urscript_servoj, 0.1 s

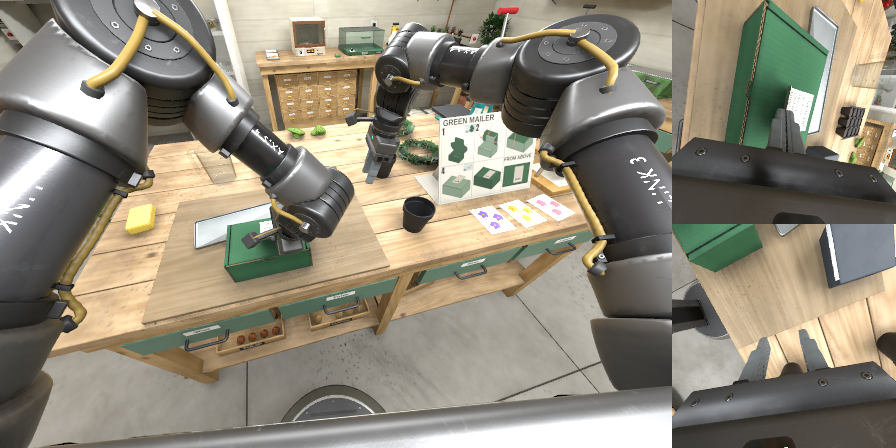R joints 111 11 -115 60 -72 36 52, 652 -136 211, 0 21 -98, 100 1 0, 41. L joints 120 -13 -130 114 -74 -1 -45, 508 121 135, 46 43 -78, 81 15 56, 0. Torso joints 745. Base. Camera 129 -6 580, 67 -5 -74, -7 -100 0
servoj([1.9399, 0.1874, -2.0110, 1.0507, -1.2495, 0.6285, 0.9052]) # right
rq_move(160) # right
servoj([2.0937, -0.2327, -2.2720, 1.9816, -1.2931, -0.0191, -0.7890]) # left
rq_move(255) # left
set_torso([0.745])
set_base([0.000, 0.000, 0.0000])

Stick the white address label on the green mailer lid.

servoj([2.0996, -0.2290, -2.2691, 1.9825, -1.2950, -0.0126, -0.7899]) # left
rq_move(229) # left
set_base([0.000, 0.000, 0.0002])
